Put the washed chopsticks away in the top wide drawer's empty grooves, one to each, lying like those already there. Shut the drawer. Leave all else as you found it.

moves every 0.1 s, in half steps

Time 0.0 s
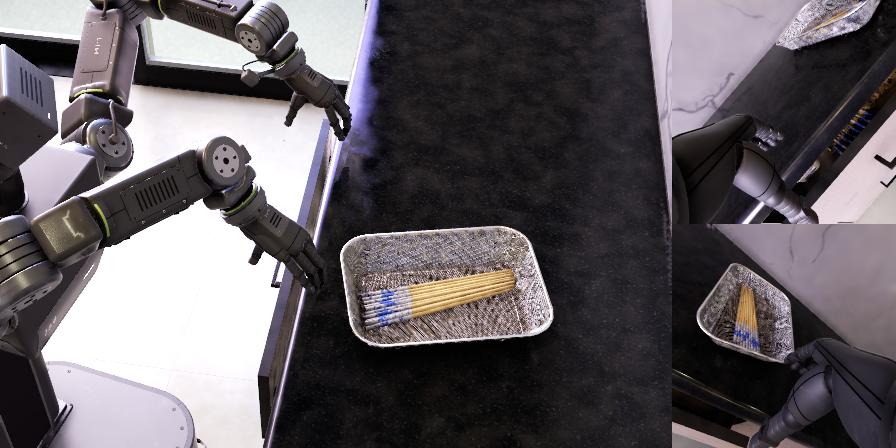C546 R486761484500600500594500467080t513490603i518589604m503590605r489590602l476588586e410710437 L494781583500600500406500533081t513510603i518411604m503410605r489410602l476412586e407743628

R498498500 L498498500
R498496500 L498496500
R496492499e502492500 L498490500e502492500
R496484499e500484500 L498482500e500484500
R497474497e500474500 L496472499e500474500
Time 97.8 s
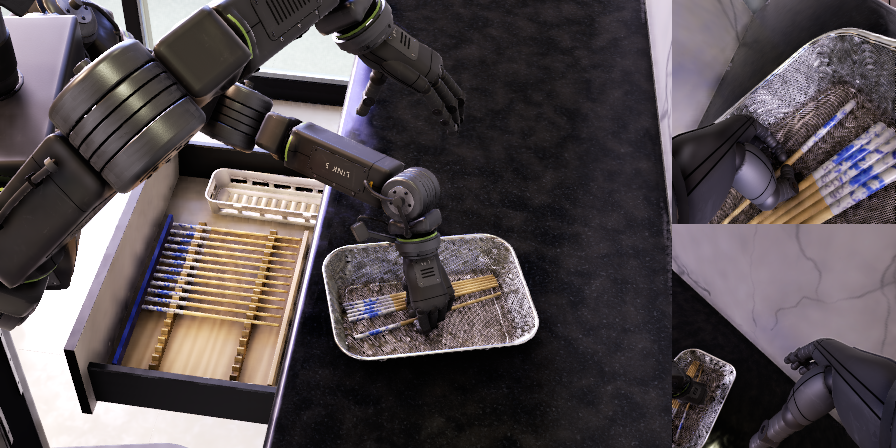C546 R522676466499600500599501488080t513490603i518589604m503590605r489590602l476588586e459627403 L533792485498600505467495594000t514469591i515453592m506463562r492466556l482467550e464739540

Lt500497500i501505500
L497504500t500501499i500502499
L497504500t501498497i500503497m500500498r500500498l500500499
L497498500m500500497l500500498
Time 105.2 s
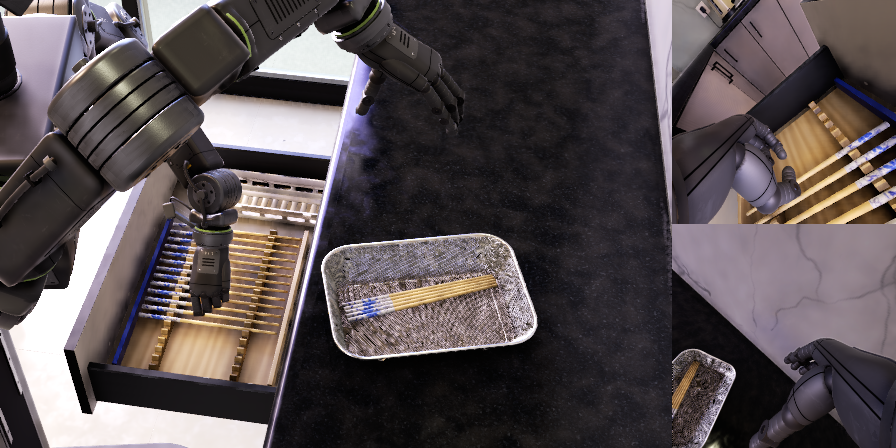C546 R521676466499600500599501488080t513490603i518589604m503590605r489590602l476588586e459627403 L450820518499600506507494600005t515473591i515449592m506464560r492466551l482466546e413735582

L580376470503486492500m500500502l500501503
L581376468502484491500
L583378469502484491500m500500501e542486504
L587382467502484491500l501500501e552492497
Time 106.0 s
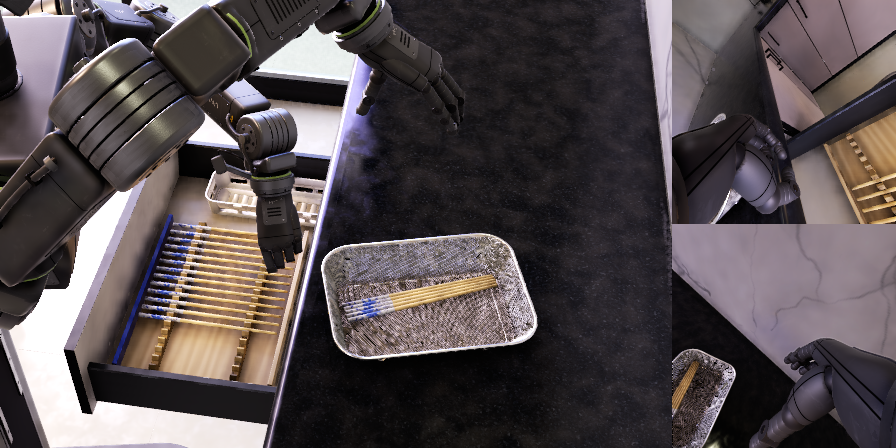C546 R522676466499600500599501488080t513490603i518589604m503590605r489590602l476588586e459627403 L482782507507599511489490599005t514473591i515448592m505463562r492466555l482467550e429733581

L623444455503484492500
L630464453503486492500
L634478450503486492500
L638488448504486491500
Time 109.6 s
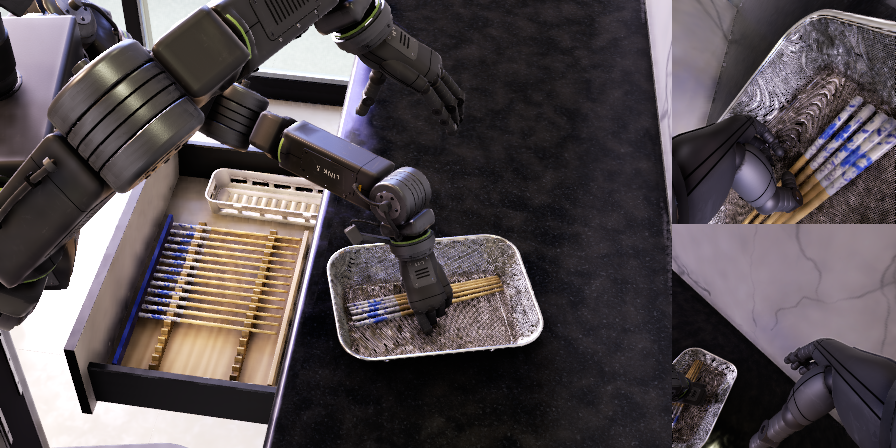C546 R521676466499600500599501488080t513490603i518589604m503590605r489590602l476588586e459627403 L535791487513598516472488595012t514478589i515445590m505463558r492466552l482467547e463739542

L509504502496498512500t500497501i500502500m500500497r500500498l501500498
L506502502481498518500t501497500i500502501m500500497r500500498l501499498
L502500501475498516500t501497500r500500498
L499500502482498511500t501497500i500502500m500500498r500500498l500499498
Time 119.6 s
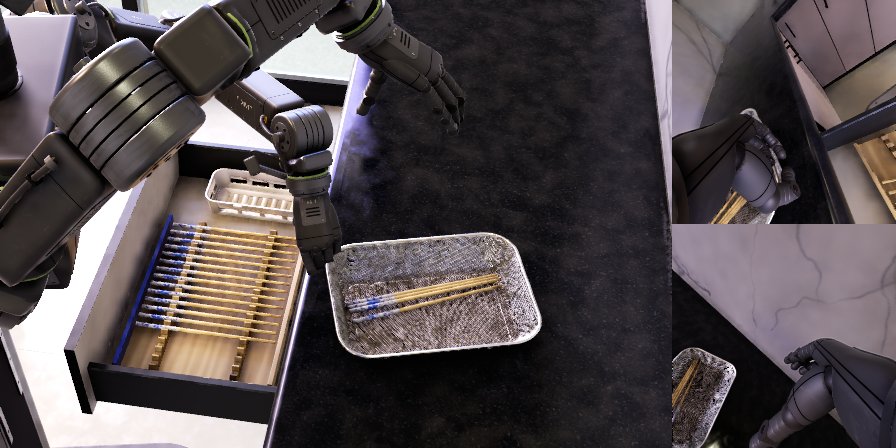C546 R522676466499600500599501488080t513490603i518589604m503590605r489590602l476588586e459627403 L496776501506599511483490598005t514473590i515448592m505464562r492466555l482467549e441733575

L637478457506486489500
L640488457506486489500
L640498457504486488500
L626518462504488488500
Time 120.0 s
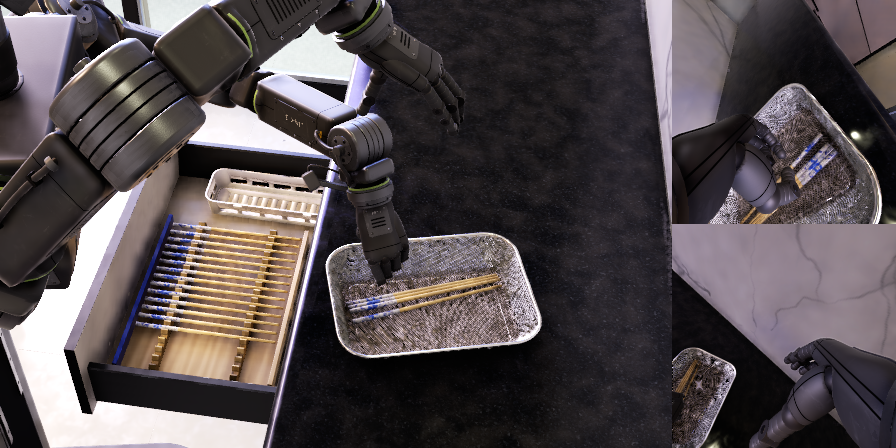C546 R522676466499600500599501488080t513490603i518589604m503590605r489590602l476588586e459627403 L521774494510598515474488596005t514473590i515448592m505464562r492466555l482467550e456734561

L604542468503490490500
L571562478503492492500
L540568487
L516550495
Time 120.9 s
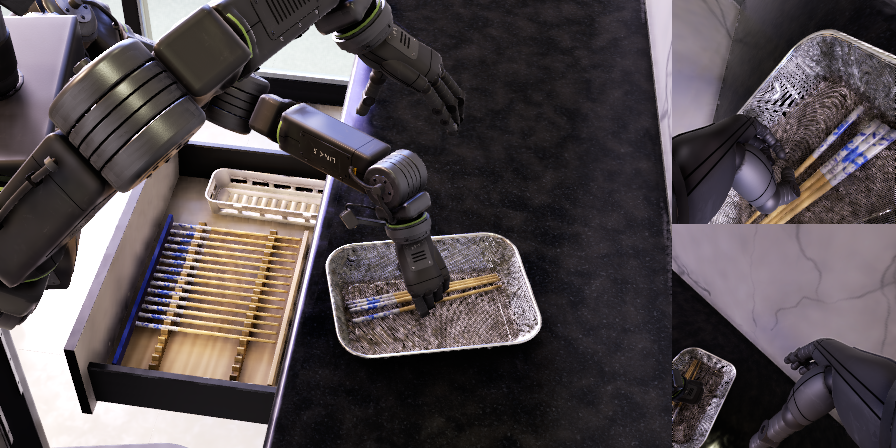C546 R522676466499600500599501488080t513490603i518589604m503590605r489590602l476588586e459627403 L533786490513598517470487594005t514473590i515448592m505464562r492466555l482467550e463736548

hold
L500512490500502500500t500506500i499494500
L504522485501504498500t500507501i499493500
L504526485t499506500
L502520491503502500500t500503500
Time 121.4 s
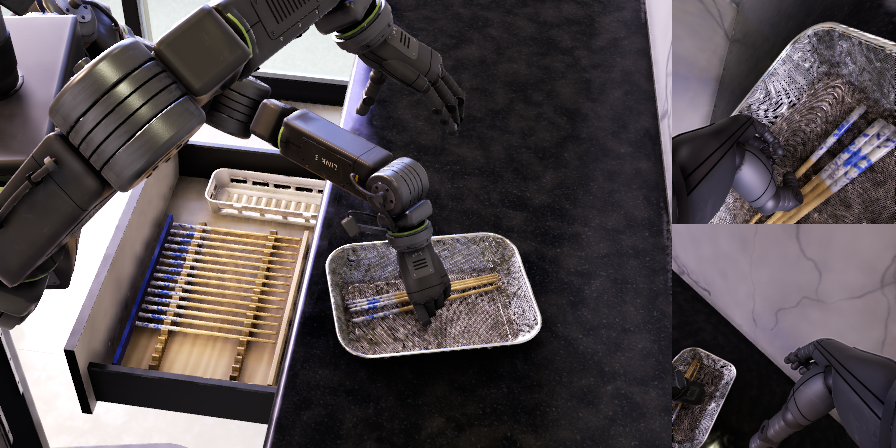C546 R522676466499600500599501488080t513490603i518589604m503590605r489590602l476588586e459627403 L534789488513598517471487595014t514479591i514442592m505464562r492466555l482467550e463737546

L498514496
L497512498t500501500
L497510500
L497508500
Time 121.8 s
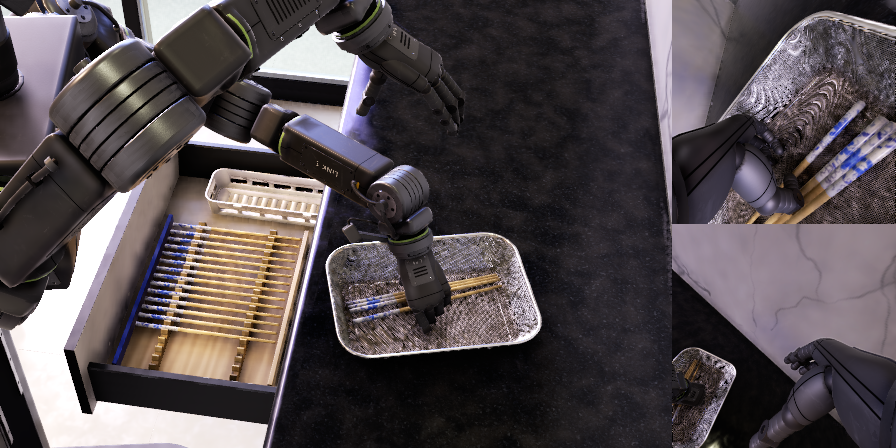C546 R522676466499600500599501488080t513490603i518589604m503590605r489590602l476588586e459626403 L534791488513598518471486595016t514480590i514441591m505464562r492466555l482467550e463737544

L497506500
hold
hold
L500506500i500504501
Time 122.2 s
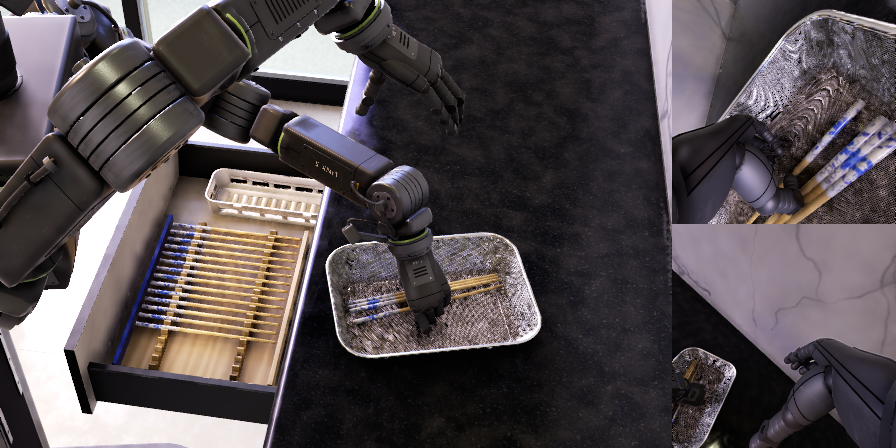C546 R521676466499600500599501488080t513490603i518589604m503590605r489590602l476588586e459627403 L534791488513598518471487595016t514480590i514441591m505464562r492466555l482467550e463737544

L503506500
L507506500
L509506502502500501500i500504501
L508506503501500506500t500497499i500501500
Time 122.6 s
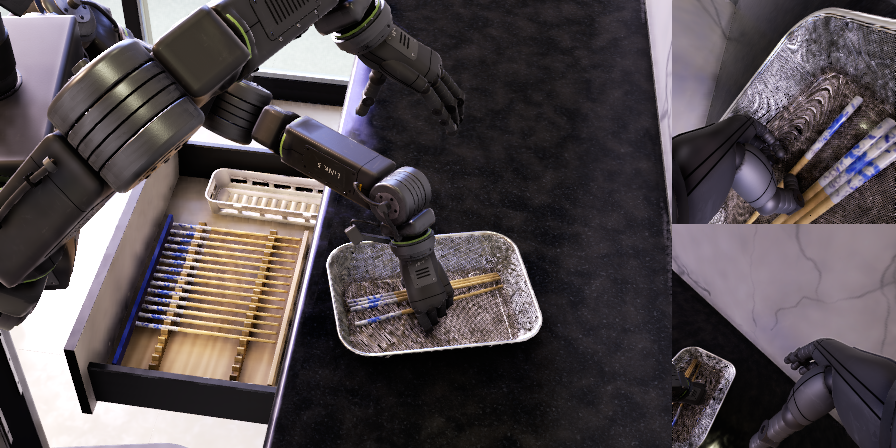C546 R521676466499600500599501488080t513490603i518589604m503590605r489590602l476588586e459627403 L535791487513598517471487595013t514480590i515447590m505464562r492466555l482467550e464737543

L506504502498498509500t500494499i500502500m500500497r500500498l500500498
L503502502486498515500t500494499i500501500l501500498
L502500501475498516500t501495499i500501501r500500497
L500498503476498515500t501496499i500501501m500500497l501500498
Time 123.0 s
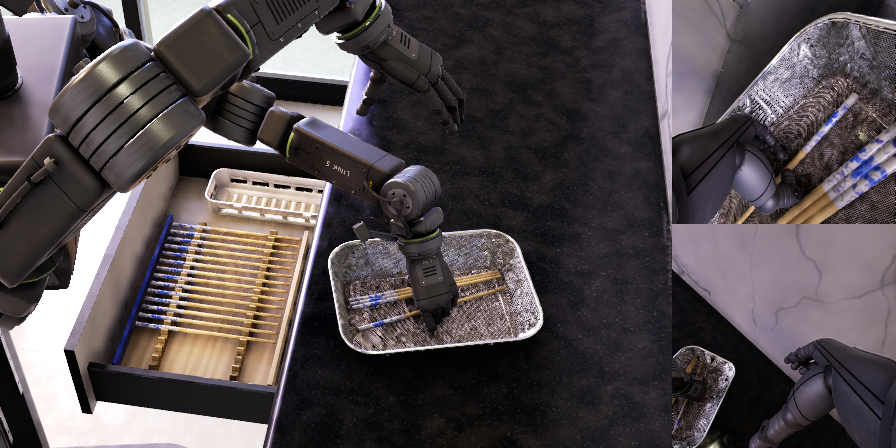C546 R522676466499600500599501488080t513490603i518589604m503590605r489590602l476588586e459627403 L536792487506599511471491595005t514474589i515450589m505464559r492466553l482467548e465736541

Li500502500r500500498
L497498500t500497500i500502500m500500497r500500498l500500498
Li500502500m500500497r500500498l500500498
Lt499501502i499497502m500500505r500499503l500500503
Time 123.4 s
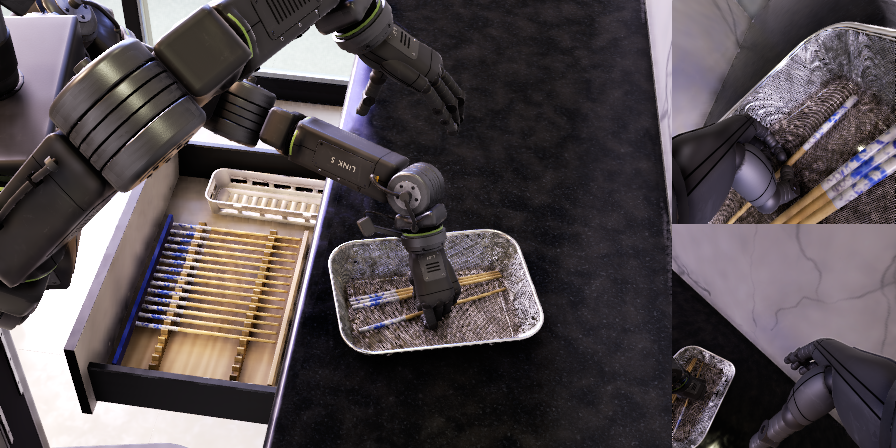C546 R522676466499600500599501488080t513490603i518589604m503590605r489590602l476588586e459627403 L536792487502600505471496596001t515471589i516452590m505464556r492467551l482467546e465737541

Li499496502
Lt500502501l500500504
Lr500500502
L497500500i499498501m500500501
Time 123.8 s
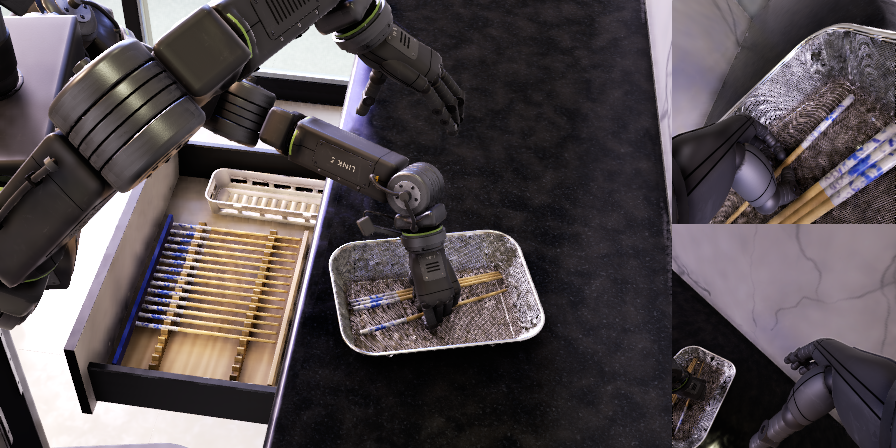C546 R522676466499600500599501488080t513490603i518589604m503590605r489590602l476588586e459627403 L536792487502600505471496596004t514473591i515449591m505464562r492466555l482467550e465737541

Li500498501
hold
L497500500
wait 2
L494502495494492501500t500495500i500504501
L490504493490486503500
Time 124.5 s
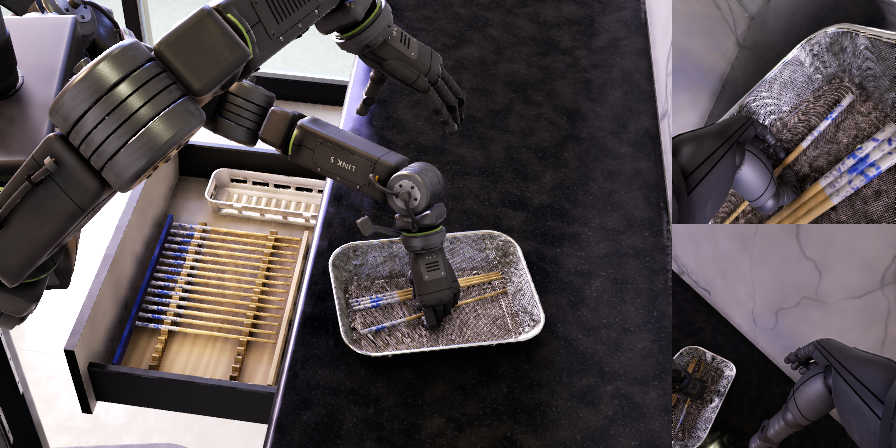C546 R522676466499600500599501488080t513490603i518589604m503590605r489590602l476588586e459627403 L536792487502600505470496595004t515472590i515449591m505464562r492466555l482467550e465737541

L490504493490486503500i500504500
Lt500497500i500504500
L496502499t500502500i500504500
Lt500501499i500501500
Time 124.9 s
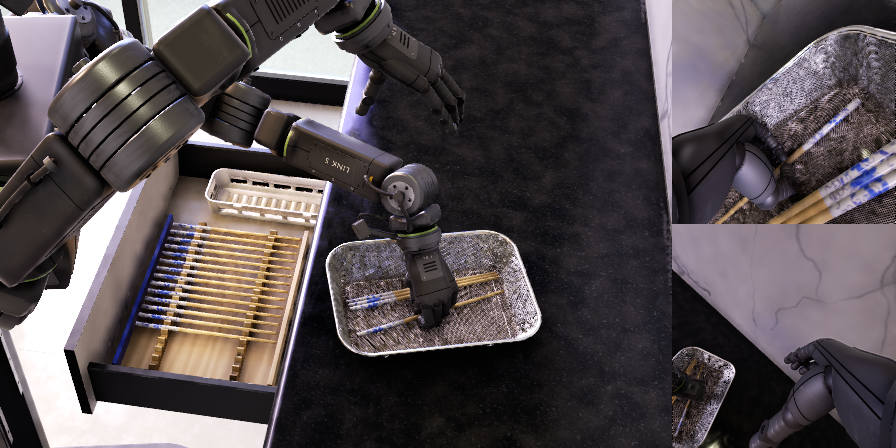C546 R521676466499600500599501488080t513490603i518589604m503590605r489590602l476588586e459627403 L535792486501600500465500594000t514469591i516454591m505464562r492466555l482467550e463738542

L497496500t500498498i500502499m500500499r500500499l500500499
L497488500m500500497r500500497l500500498
L497474500t501495498i501502499
L497462498i501503499m500500497l501500498
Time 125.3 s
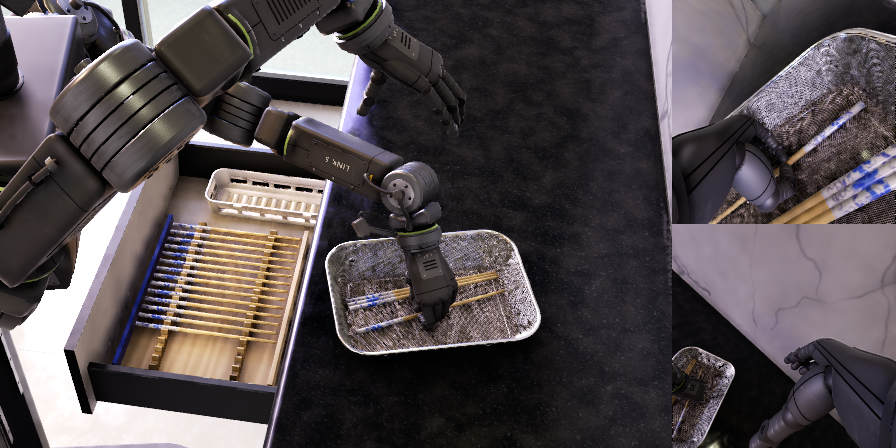C546 R522676466499600500599501488080t513490603i518589604m503590605r489590602l476588586e459627403 L535790487500600500465500594000t514469590i516454591m506464560r492466553l482467548e463738543

L497452498t501496499m500500497r500500498l501499498
L498448499i500504498r500500498
L497460500m500500497r500500498l500500498
Lr500500498l500500498
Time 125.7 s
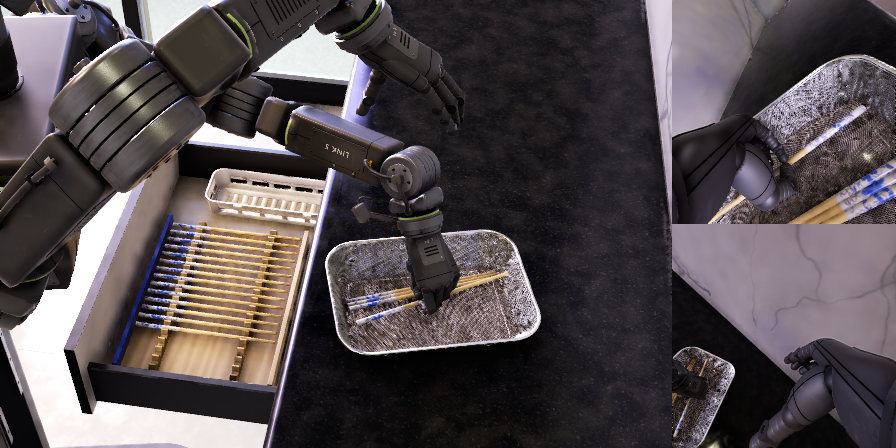C546 R522676466499600500599501488080t513490603i518589604m503590605r489590602l476588586e459627403 L535783486501600501465500594000t515468590i516454591m506464557r492466551l482466546e464736545

Lm500500498r500500498
hold
L498498499
Lm500499499r500499499l500499499
hold
L498498499
hold
Li501505498r499499499l500500499
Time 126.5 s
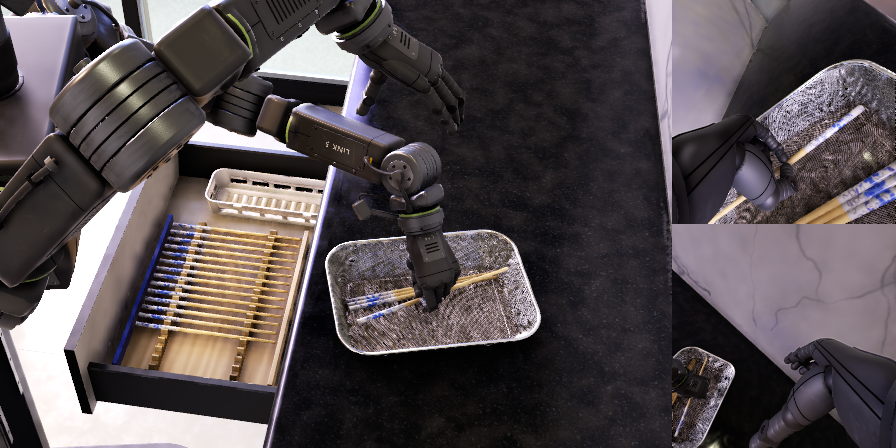C546 R522676466499600500599501488080t513490603i518589604m503590605r489590602l476588586e459627403 L535782486500600500465500594000t515468590i516454591m506463554r492465548l482465544e464736545

L498498499
hold
hold
L492474501
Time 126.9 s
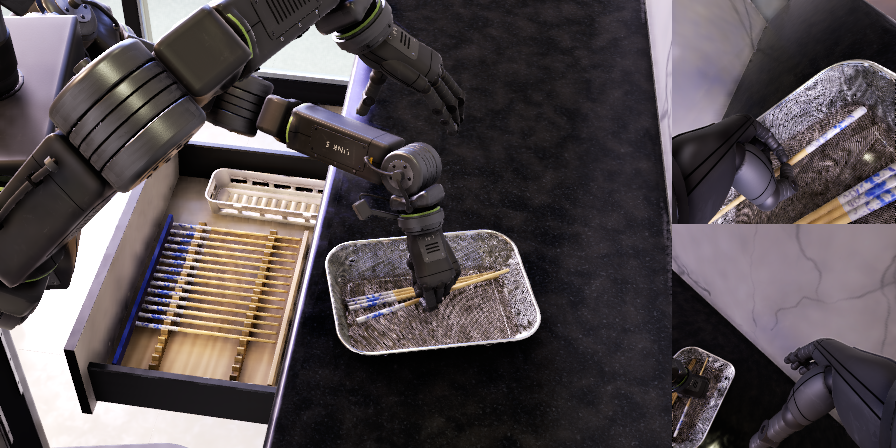C546 R522676466499600500599501488080t513490603i518589604m503590605r489590602l476588586e459627403 L535782486500600500465500594000t515469590i516455592m506463554r491465548l482465543e464736545

L483448502497500500500
L462426511496504499500
L436424519491508498500
L402446531487514498500
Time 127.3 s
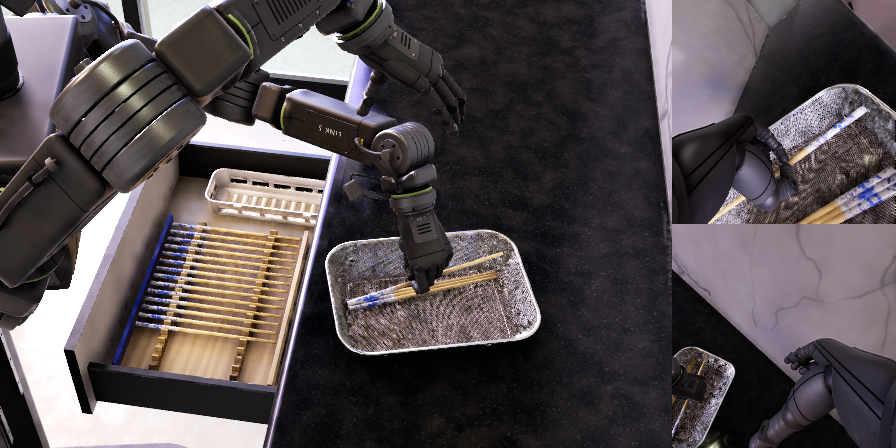C546 R522676466499600500599501488080t513490603i518589604m503590605r489590602l476588586e459626403 L530772488501600498466502594000t515469590i516455592m506463554r491465548l482465543e462735552

L374472538482518497500e417512595
L358492544480520497500
L351500546478520499500
L349502545478520499500
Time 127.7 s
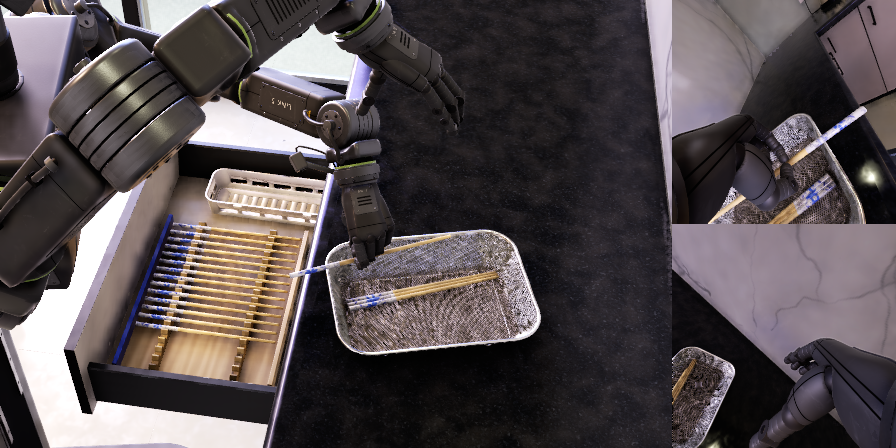C546 R521676466499600500599501488080t513490603i518589604m503590605r489590602l476588586e459627403 L508768494503599487476513596000t515469590i516455592m506463554r491465548l482465543e446736568

L349504545480522500500
L349504545481522498500
L349504545480522497500
L352508544480522497500
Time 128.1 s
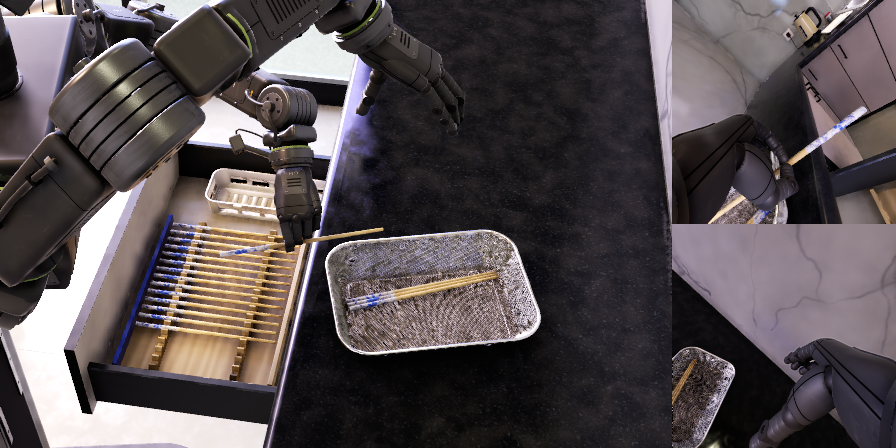C546 R522676466499600500599501488080t513490603i518589604m503590605r489590602l476588586e459627403 L483769502503597475488525596000t515469590i516455592m506463554r491465548l482465543e425731583

L356516542478522499500
L366536540480522500500
L378558536480520500500
L397588531482518501500
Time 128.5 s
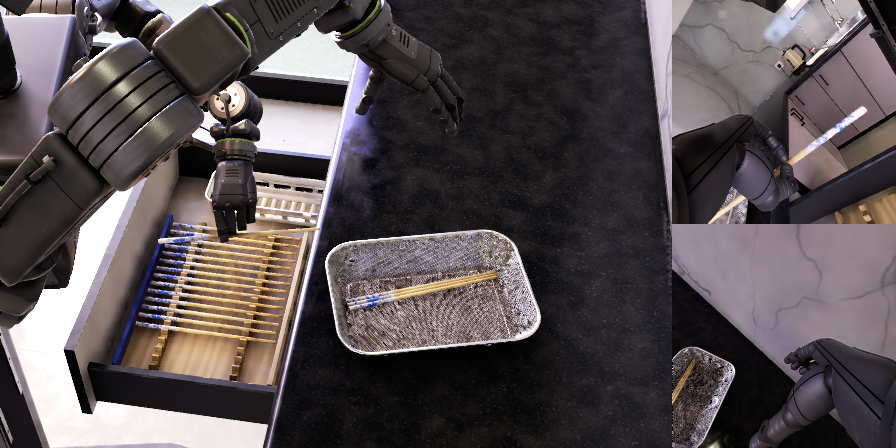C546 R521676466499600500599501488080t513490603i518589604m503590605r489590602l476588586e459627403 L460773508500593463501536593000t515469590i516455592m506463554r491465548l482465543e409719592

L418612526483516502500i501505496m500500499
L440632517486514502500
L453642513489512502500
L464646508492510501500
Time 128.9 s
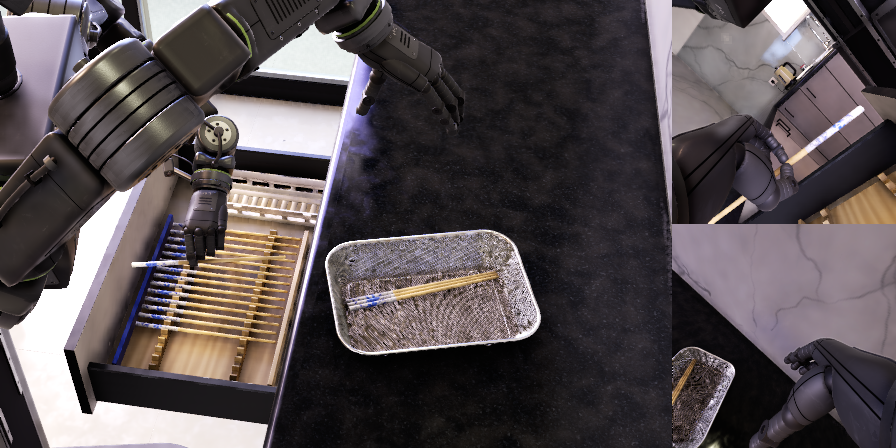C546 R522676466499600500599501488080t513490603i518589604m503590605r489590602l476588586e459627403 L448794512496589454508546589000t515469590i516455591m506463553r491465548l482465543e402727587

L470646507494510501500
L476634505497508500500
L479616504497506500500
L485590504497504500500
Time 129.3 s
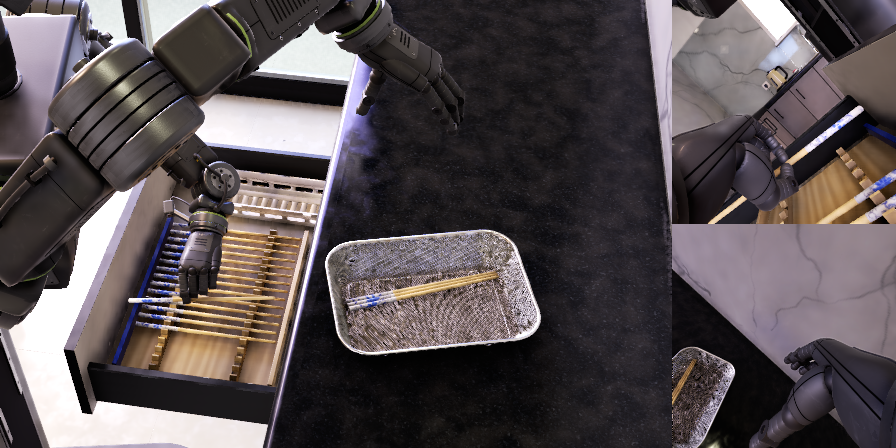C546 R522676466499600500599501488080t513490603i518589604m503590605r489590602l476588586e459627403 L444818513493587451512550586000t515469590i516455591m506463553r491465548l482465543e403742576

L486566502
L492538501
L496518499503502500500
hold
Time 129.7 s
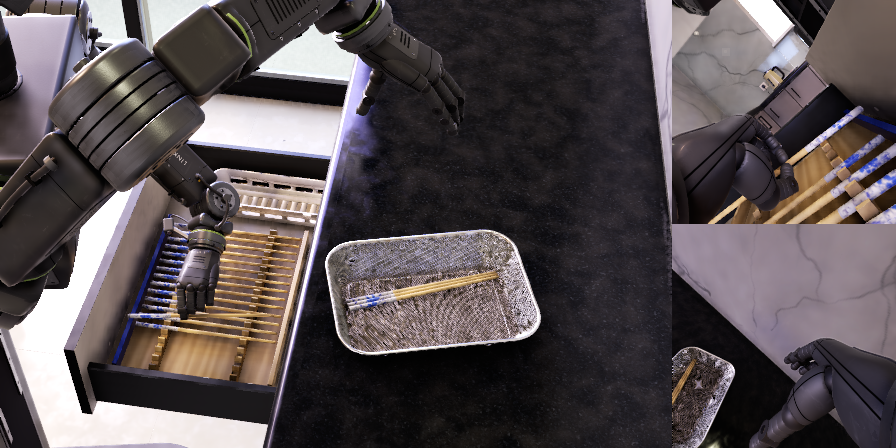C546 R522676466499600500599501488080t513490603i518589604m503590605r489590602l476588586e459627403 L442826513493586450513551585000t515469590i516455591m506463553r491465548l482465543e404747571

hold
hold
L499504482502502501500
L498512463502506504500
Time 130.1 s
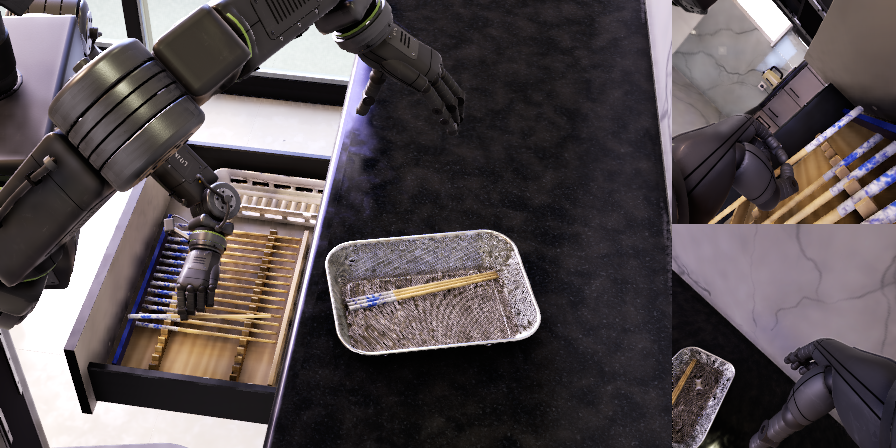C546 R522676466499600500599501488080t513490603i518589604m503590605r489590602l476588586e459627403 L442827513492587450513550585000t515469590i516455591m506463553r491465548l482465543e404747571

L497516448501508506500
L496518442501508508500
L496518442501508508500
L495518444502508507500
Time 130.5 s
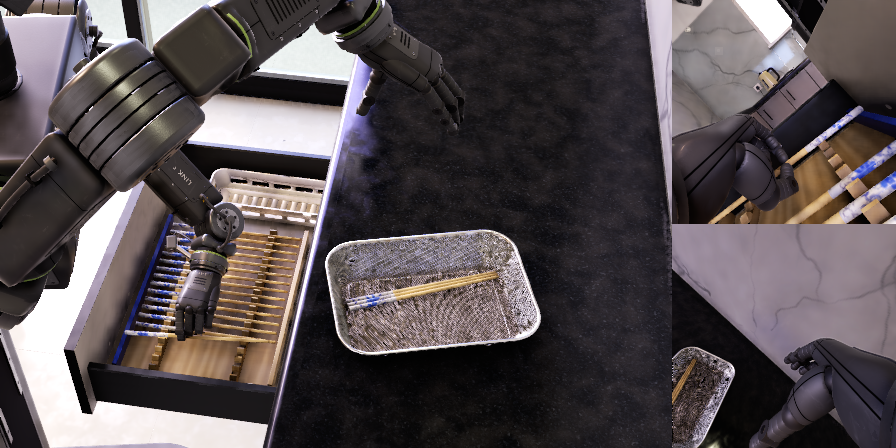C546 R522676466499600500599501488080t513490603i518589604m503590605r489590602l476588586e459627403 L441830504486586451515550585000t515469590i516455591m506463553r491465548l482465543e408751566

L495518449501508506500
L495518456501506506500
L497518470
L499520482502502501500
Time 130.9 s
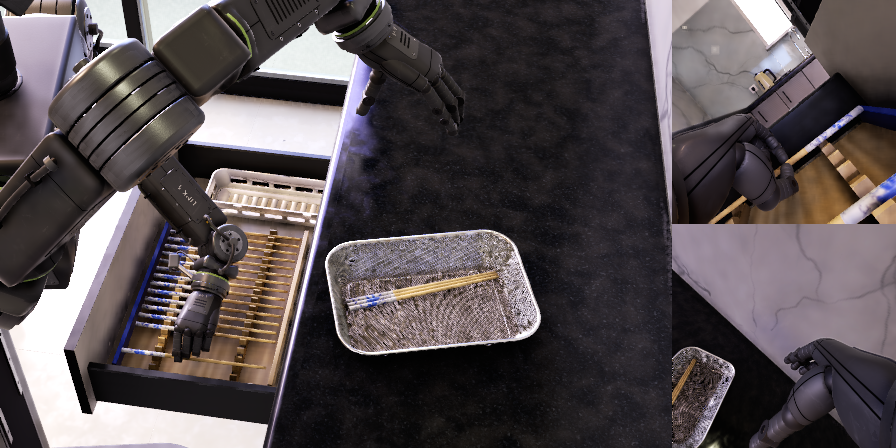C546 R522676466499600500599501488080t513490603i518589604m503590605r489590602l476588586e459627403 L441833496481586452517551585000t515469590i516455591m506463553r491465548l482465543e411755560

L499520492
L500520497
L498514499
hold
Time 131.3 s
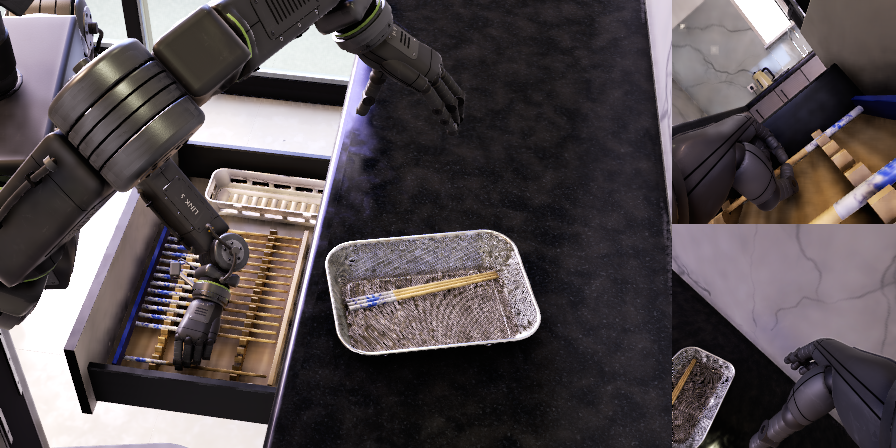C546 R522676466499600500599501488080t513490603i518589604m503590605r489590602l476588586e459627403 L441837495481586453517550585000t515469590i516455591m506463553r491465548l482465543e413756557

hold
hold
L499502502t500498500i500503499
Lt500500501i500501500
L499500502t500501500i500499500
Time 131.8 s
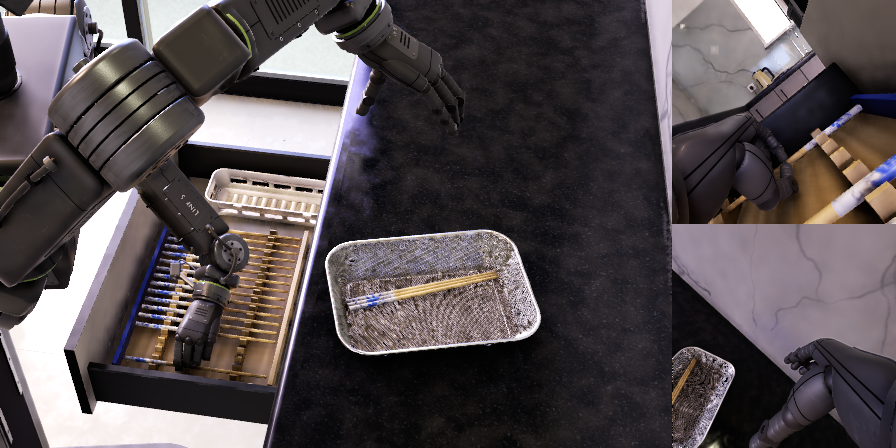C546 R522676466499600500599501488080t513490603i518589604m503590605r489590602l476588586e459627403 L441837496481586453517550585000t515468590i516454591m506463553r491465548l482465543e413756557

L499496502t500502500i500498500
L499482504t500503500i500498500e490496510
L502464504t500504500i500497500
L510442503503498500500t500502500i499496500m500501503r500500501l500500501
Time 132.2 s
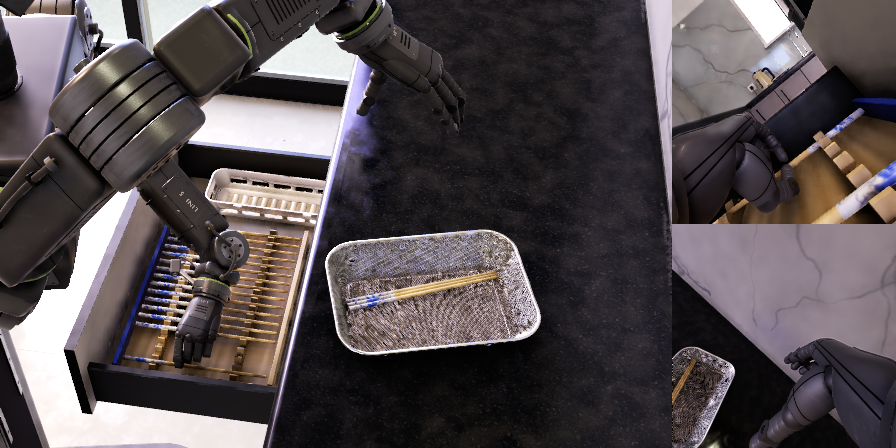C546 R522676466499600500599501488080t513490603i518589604m503590605r489590602l476588586e459627403 L441835496481586453517550585002t515471590i516452591m506463553r491465548l482465543e411755559

L523426500507494498500m500500505l500501503
L546408499513490492500t500501500m500501506r500501505l501502504
L564392498517484490500m500500505r500500504l501501504
L577380497520482487500m500500504r500501502l500500503
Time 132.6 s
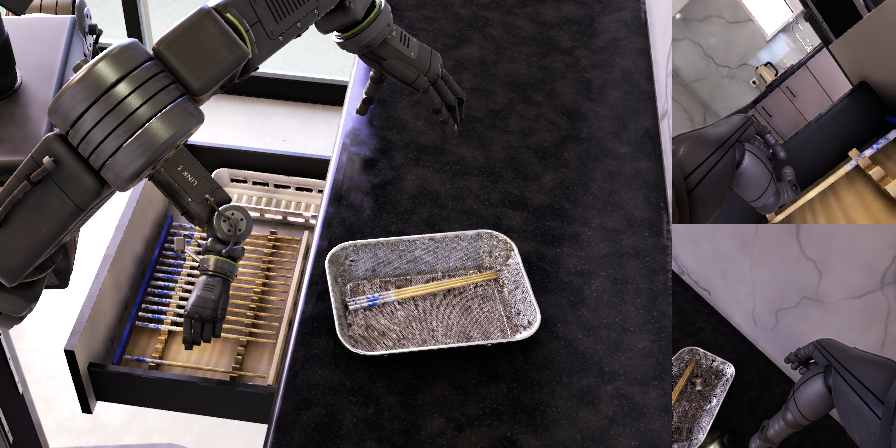C546 R521676466499600500599501488080t513490603i518589604m503590605r489590602l476588586e459627403 L448820497486590459514543589004t515473590i515449591m506464559r491465551l482467547e410749568

L581374495520480487500m500500502r500500502l500500502
L584374495521480486500m500500502
L586376495522478487500l500500501e538462533
L592382494521480488500r500500502l500500501
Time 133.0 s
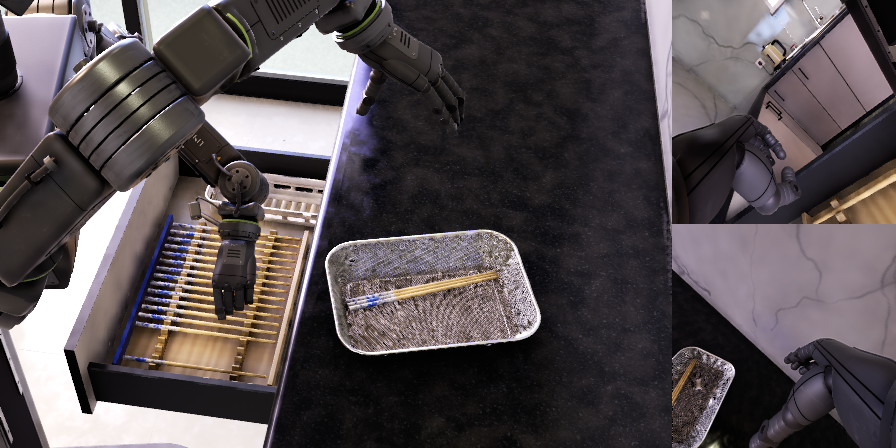C546 R522676466499600500599501488080t513490603i518589604m503590605r489590602l476588586e459627403 L462800497497595470507530595005t515473590i515449591m506464562r491465553l482467549e415740577

L598390493521480488500
L606402495523480490500l501500501
L615414493524480491500r500501501
L624428495524480491500
